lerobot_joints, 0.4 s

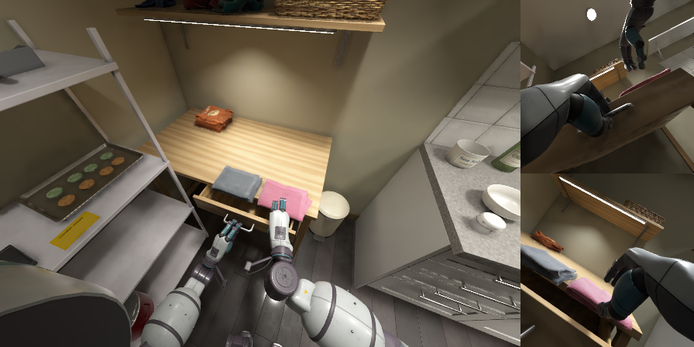R joints 24 31 -67 124 -61 -68 80, 502 22 886, 73 6 -68, 67 5 74, 50, tips 22 23 153, 30 94 155, 6 94 155. L joints -8 13 -5 86 -5 56 16, 480 193 739, 93 -34 -18, -16 7 -98, 1, tips 22 -48 152, 29 -70 154, 6 -69 152. Torso joints 531. Base. Head 12 48. Camera 154 16 1506, 65 14 -74, 21 -98 0
{"right_j1.pos": 23.6, "right_j2.pos": 31.5, "right_j3.pos": -66.6, "right_j4.pos": 124.4, "right_j5.pos": -60.8, "right_j6.pos": -68.4, "right_j7.pos": 79.8, "right_grip.pos": 42, "right_thumb_x.pos": 21.5, "right_thumb_y.pos": 23.0, "right_thumb_z.pos": 153.0, "right_index_x.pos": 29.8, "right_index_y.pos": 93.5, "right_index_z.pos": 154.6, "right_middle_x.pos": 5.8, "right_middle_y.pos": 93.7, "right_middle_z.pos": 154.5, "left_j1.pos": -7.6, "left_j2.pos": 13.1, "left_j3.pos": -5.0, "left_j4.pos": 86.3, "left_j5.pos": -5.5, "left_j6.pos": 56.3, "left_j7.pos": 16.4, "left_grip.pos": 1, "left_thumb_x.pos": 21.5, "left_thumb_y.pos": -48.1, "left_thumb_z.pos": 151.9, "left_index_x.pos": 29.3, "left_index_y.pos": -70.0, "left_index_z.pos": 153.6, "left_middle_x.pos": 6.3, "left_middle_y.pos": -68.5, "left_middle_z.pos": 152.0, "t1.pos": 531.2, "forward.pos": 0.0, "left.pos": 0.0, "turn_left.pos": 0.0, "pan.pos": 12.0, "tilt.pos": 48.0}

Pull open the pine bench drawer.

{"right_j1.pos": 23.5, "right_j2.pos": 31.5, "right_j3.pos": -66.6, "right_j4.pos": 124.6, "right_j5.pos": -61.0, "right_j6.pos": -68.5, "right_j7.pos": 79.7, "right_grip.pos": 42, "right_thumb_x.pos": 21.6, "right_thumb_y.pos": 23.1, "right_thumb_z.pos": 153.1, "right_index_x.pos": 30.5, "right_index_y.pos": 92.9, "right_index_z.pos": 154.6, "right_middle_x.pos": 5.8, "right_middle_y.pos": 93.7, "right_middle_z.pos": 154.9, "left_j1.pos": -13.5, "left_j2.pos": 13.9, "left_j3.pos": -3.9, "left_j4.pos": 89.3, "left_j5.pos": -4.9, "left_j6.pos": 59.4, "left_j7.pos": 15.7, "left_grip.pos": 0, "left_thumb_x.pos": 23.7, "left_thumb_y.pos": -70.2, "left_thumb_z.pos": 143.4, "left_index_x.pos": 29.1, "left_index_y.pos": -54.8, "left_index_z.pos": 147.3, "left_middle_x.pos": 5.7, "left_middle_y.pos": -66.1, "left_middle_z.pos": 150.4, "t1.pos": 531.2, "forward.pos": 0.0, "left.pos": 0.0, "turn_left.pos": 0.0, "pan.pos": 11.9, "tilt.pos": 48.0}
